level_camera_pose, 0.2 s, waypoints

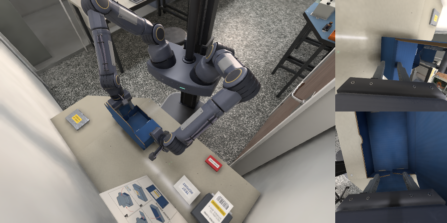R -253 761 483, 10 99 -11, -71 0 -71, 66. L -90 761 324, -46 77 45, -55 -64 54, 34. Base. Camera 839, -2 85 53, 100 3 0
R437690371510599489429500429066 L478690331454577545445436554034 B500500500

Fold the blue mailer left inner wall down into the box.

R437692371507599493429500429062 L473692333454585527440448560035
